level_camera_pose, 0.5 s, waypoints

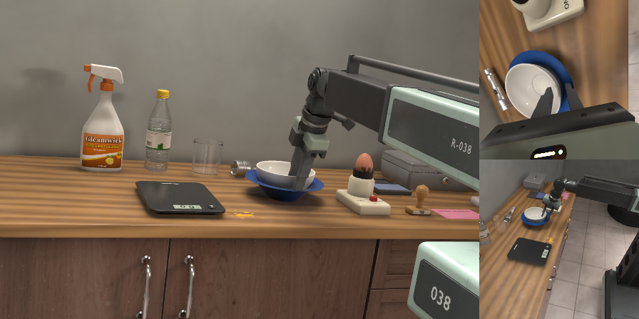R 184 372 1479, -10 95 30, 30 32 -90, 30. Camera 439, 3 22 97, 99 -12 0
R546593620490595530530532410030

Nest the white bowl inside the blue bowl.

R546588620490595530530532410030
